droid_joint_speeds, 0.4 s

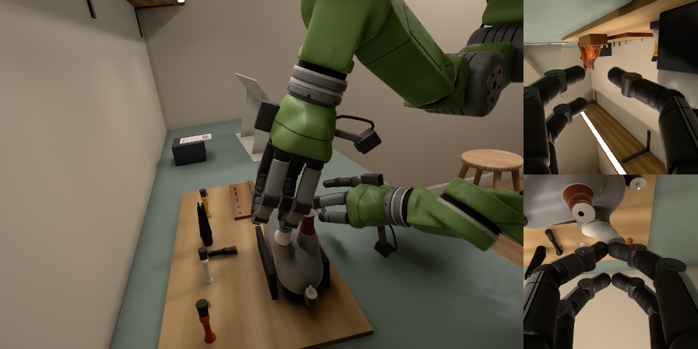R joints -19 15 54 52 120 129 72, 637 -66 162, 37 -12 -92, 25 97 -3, 0, tips 18 -9 146, 18 5 145, -18 8 146, -18 -8 146. L joints -30 7 -5 97 73 -50 -143, 494 -215 79, 38 -90 -22, 93 37 7, 21, tips 18 4 145, 18 -33 147, -18 -33 146, -18 108 124. Torso joints 689. Base. Camera 733 260 359, -24 -89 -38, -94 31 -12

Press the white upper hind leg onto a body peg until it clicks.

[0.00, 0.02, 0.04, -0.02, -0.04, 0.06, -0.05, 0.82, 0.000, -0.007, 0.001, 0.000, 0.014, 0.002, 0.000, 0.008, 0.001, 0.000, -0.008, 0.002, 0.00, 0.00, 0.00, -0.01, 0.00, 0.00, -0.01, 0.83, 0.000, 0.000, 0.000, 0.000, 0.000, 0.000, 0.000, 0.000, 0.000, 0.000, 0.000, 0.000, 0.002, 0.000, 0.000, 0.000]
